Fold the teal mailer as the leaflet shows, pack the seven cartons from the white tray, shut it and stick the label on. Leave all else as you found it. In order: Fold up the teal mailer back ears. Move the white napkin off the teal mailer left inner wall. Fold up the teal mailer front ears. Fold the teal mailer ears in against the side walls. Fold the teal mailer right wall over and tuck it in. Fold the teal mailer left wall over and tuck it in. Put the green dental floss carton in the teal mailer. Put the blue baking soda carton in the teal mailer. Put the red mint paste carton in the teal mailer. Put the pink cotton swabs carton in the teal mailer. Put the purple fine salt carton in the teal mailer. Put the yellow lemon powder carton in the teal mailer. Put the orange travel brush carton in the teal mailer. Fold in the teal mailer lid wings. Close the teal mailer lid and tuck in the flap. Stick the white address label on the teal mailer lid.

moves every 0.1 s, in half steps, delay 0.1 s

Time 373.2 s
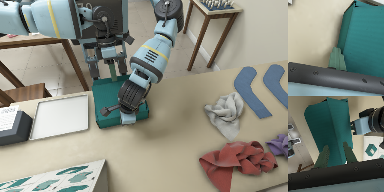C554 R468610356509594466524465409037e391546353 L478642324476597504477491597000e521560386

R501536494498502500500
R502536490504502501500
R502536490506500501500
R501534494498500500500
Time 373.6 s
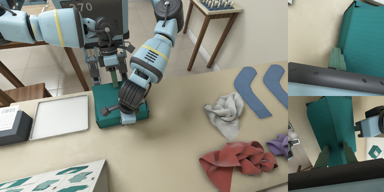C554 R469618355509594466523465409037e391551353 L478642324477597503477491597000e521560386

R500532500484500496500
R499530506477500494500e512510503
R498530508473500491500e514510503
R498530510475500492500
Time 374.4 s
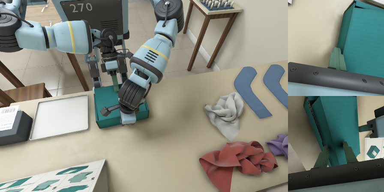C554 R468629358513586450521448417037e395558355 L478642324476597503477491597000e522560386

R497506512531500508523
R497506514531500508500
R495506513531500508517
R496508516531498508500
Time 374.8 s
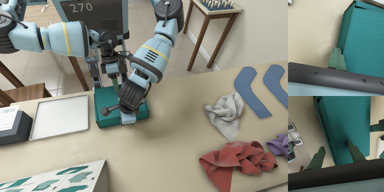C554 R467630360508595471523470408067e392558354 L478642324476597504477491597000e522560386

R496510516527498509500
R497518512517500506500
R499526506
R499530504e503512503
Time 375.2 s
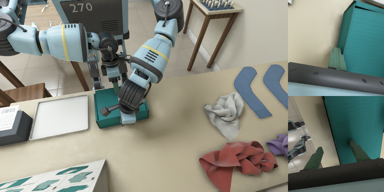C554 R467633363503599486525486404072e392561354 L478642324476597504477491597000e522560386

R500528502e503510503
R500518502e501508502
Re500504500
hold
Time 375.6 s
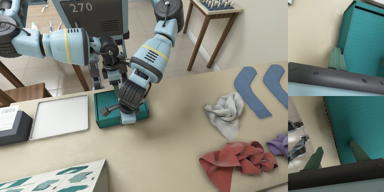C554 R466638363503599486525486404072e392563355 L478642324476597504477491597000e522560386

R500502500
R496496499502500500494 L499496498
R484466492500500500500 L503464488e499474496
R464436481494502499494 L505430479500496500540e501454496
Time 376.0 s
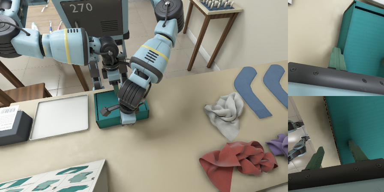C554 R466637363503599487525486404066e392563355 L478641324476597504477491597000e522560386

R436440465490506498500 L512422486500476498500
R412468455490506498494 L516442504503456495500
R403480451488506497500 L518462511504444493500
R403480451486506497494e399472501 L517474513504440493500e526454511
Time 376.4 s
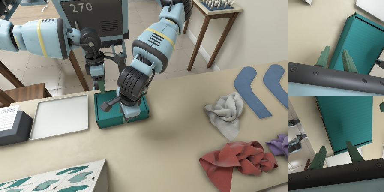C554 R451626356505598480521479405054e378556352 L481626322478598500456491589040e525550386

R403482451486508499500 L519482513504440493500e518456509
R400482454488508499494 L521484514504440493500
R399484460488506499500 L519486515504440493500
R395486465488506499494 L519486515504438493500
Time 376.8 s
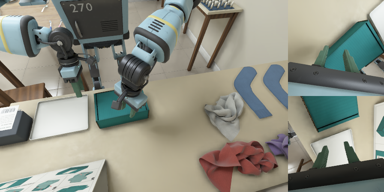C554 R429622346505595470516469406042e355550354 L485622325485599494421492561040e530540388

R393488473488506499500 L521486516504438493500e502460507
R392490479488506499494 L521486516504440493500e503472505
R392492485488506499500 L519484515504440493500e507482506
R391496491488506499500 L518486517504440493500e507484506
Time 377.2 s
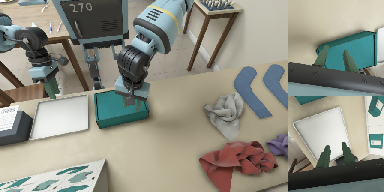C554 R406619340505592461511461409030e332548364 L489619328493599492402495520040e532533390

R391494491488506499500 L519484515504438493500e509490506
R390496493486506499500 L519484515504442493500
R390498495484506500500 L512492509503464497500
R391502499479508501500
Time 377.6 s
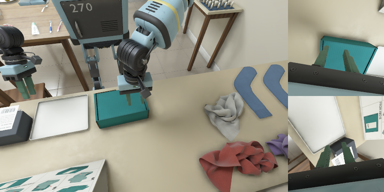C554 R382618339504587451507451413030e311549382 L493616332501600493403500477040e533530391

R402508506469510500500
R416514516461512500500 L500500500
R434516523457512499500
R449516524457510499500
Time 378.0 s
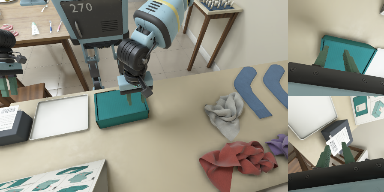C554 R362620342499573432501432427030e298551405 L493616332501600494403500475040e533530392

R455516524457510499500
R457516524456510501500
R459514525459508500500
R477506517473504499500
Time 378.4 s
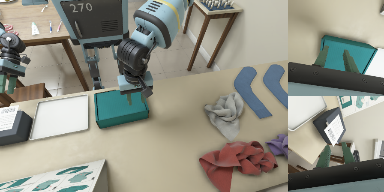C554 R352624347493548413497412452030e296553412 L493616332501600494403500476040e533530392

R493502504490502500500
R500500498
hold
hold
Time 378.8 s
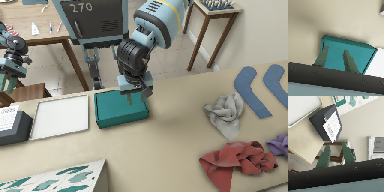C554 R350625349492541409496409459030e296554411 L493616332501600494403500476040e533530392

hold
R503516488485500502495
R507532479470500503500e530552437
R510540476467500502500e538568437
R510538478467502502500e539570450
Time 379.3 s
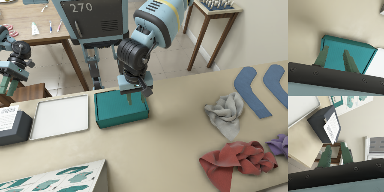C554 R351628346491531405498405469025e299559404 L493616332501600494403500476040e533530392

R514528470473502501500
R513522466483500502500
R509514463491500502500
R506506467
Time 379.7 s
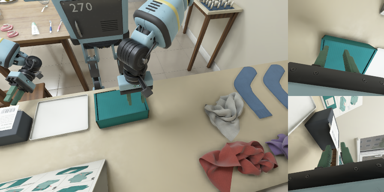C554 R353634340491512401499401489025e307571395 L493616332501600494403500476040e533530392

R505502481
hold
hold
R500500500500500500494
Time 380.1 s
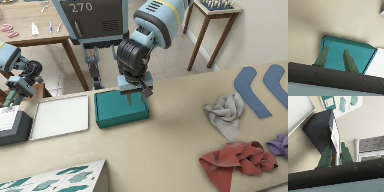C554 R354635335490510401499401490025e308572393 L493616332501600494403500476040e533530392

hold
R500500500500500500494
hold
R500500500500500500495
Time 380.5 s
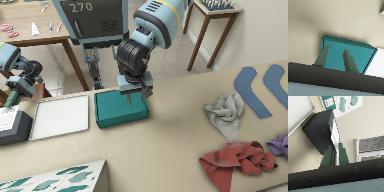C554 R354635335490510401499401490013e308572393 L493616332501600494403500476040e533530392

hold
R500500500500500500497
hold
R500500500500500498497
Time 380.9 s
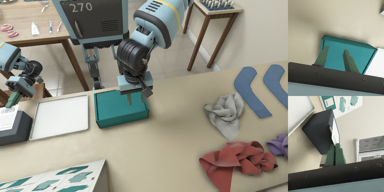C554 R354635335490510401500400490001e308572393 L493616332501600494403500476040e533530392

hold
R500504500502500499500
hold
hold
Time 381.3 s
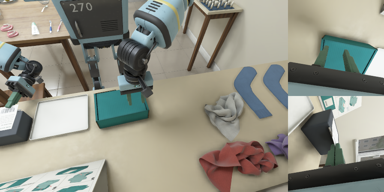C554 R354635335490509401500400491000e308572393 L493616332501600494403500476040e533530392

R496484516
R496462532
R515440537
R541432527
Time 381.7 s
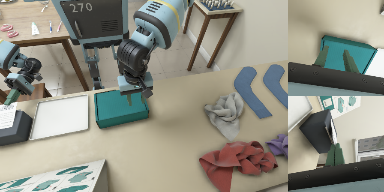C554 R354631338490510401500401490000e306570395 L493616331501600494403500476040e533530392

R572454516e522516470
R596484514e551548443
R608496513498498500500e566568444
R608498515e570576460
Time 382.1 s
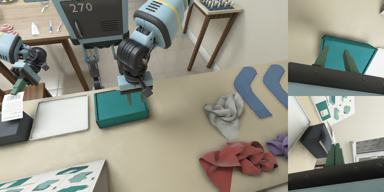C554 R368622343491511401499401489000e310573391 L493616332501600494403500476040e533530392

R607500517e572584477
R607500517e572590493
R607500517500498500500e575592506
R607498517e578590518
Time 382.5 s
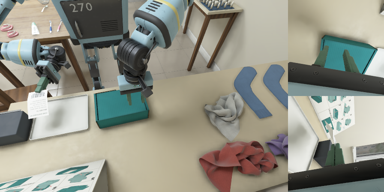C554 R391621346491510401499401490000e325591385 L493616332501600494403500476040e533530392

R608498515e584588527
R606498514e588582536
R605500516500498500500e592578546
R607498517e595570555
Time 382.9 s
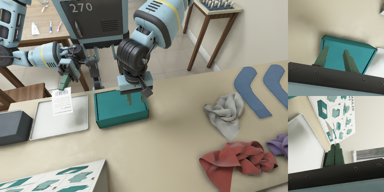C554 R415621349492510401499401490000e344610390 L493616332501600494403500476040e533530392

R608500515e600562562
R608500515e602550563
R607500517e603532542
R605500516500496500500
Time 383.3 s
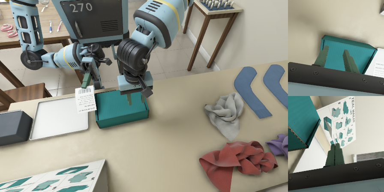C554 R438621352492511401500401489000e366623403 L493616332501600494403500476040e533530392

R596506514
R580518512 L494502500
R555526510 L460516504
R535532507 L421530509500498500500
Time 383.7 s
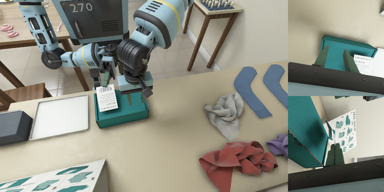C554 R458623355493510401500401490000e385625407 L493616332501600494403500476040e533530391

R525536506 L402538511
R519532505 L407534510499498498500e432514475
R514518503 L443522506
R504506501
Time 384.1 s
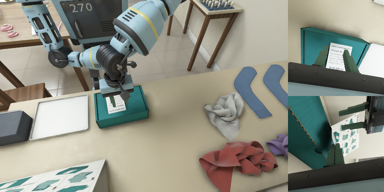C554 R465630356494510401500401490000e391625410 L474623334502600494403501474040e521534386

hold
L502500500
L500502500
L500520500
